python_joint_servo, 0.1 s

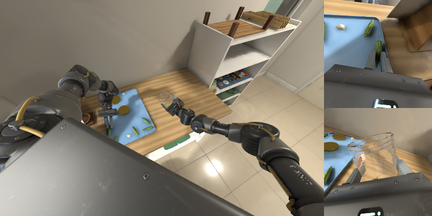R joints 63 -1 -114 71 21 -19 -132, 577 214 145, 51 82 -26, 82 -37 45, 82. L joints 69 49 -135 57 -73 53 120, 272 515 30, -63 -43 -64, -56 83 0, 15. Torso joints 883. Base. Head 26 53. Camera 118 33 720, 54 26 -80, 43 -90 0
right.servo_j([1.098, -0.022, -1.998, 1.236, 0.364, -0.324, -2.304])
right.gripper.move(0.082)
left.servo_j([1.211, 0.860, -2.364, 0.987, -1.268, 0.918, 2.099])
left.gripper.move(0.015)
torso.move(0.883)
base.move(0.000, 0.000, 0.000)
head.move(0.449, 0.934)

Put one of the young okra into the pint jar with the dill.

right.servo_j([1.097, -0.021, -1.999, 1.237, 0.367, -0.324, -2.306])
right.gripper.move(0.070)
left.servo_j([1.377, 0.920, -2.390, 1.186, -1.317, 0.809, 2.130])
left.gripper.move(0.009)
torso.move(0.884)
